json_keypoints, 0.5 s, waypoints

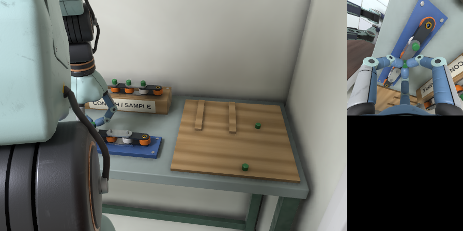R 363 129 905, 0 0 -100, 100 0 0, 9, tips 0 -13 131, 11 6 132, -11 6 131. Base. Camera -169 -153 1326, 81 13 -57, 15 -99 -1
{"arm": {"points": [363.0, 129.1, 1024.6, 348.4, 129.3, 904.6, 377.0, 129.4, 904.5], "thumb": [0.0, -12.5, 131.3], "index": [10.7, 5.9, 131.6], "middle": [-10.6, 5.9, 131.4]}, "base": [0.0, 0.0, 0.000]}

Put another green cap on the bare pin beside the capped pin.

{"arm": {"points": [362.9, 128.9, 1015.9, 352.5, 129.2, 895.9, 372.5, 129.2, 895.9], "thumb": [0.0, -7.5, 127.3], "index": [2.7, 0.9, 125.6], "middle": [-2.6, 0.9, 125.4]}, "base": [0.0, 0.1, 0.000]}
